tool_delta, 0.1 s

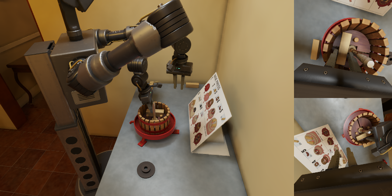R 125 450 739, 0 100 0, -93 0 37, 23. L -10 638 813, 27 96 -4, -15 0 -99, 34. Base. Camera 783, -4 57 82, 100 7 0

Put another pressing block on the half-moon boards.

R500500500 L512499456 B500500500
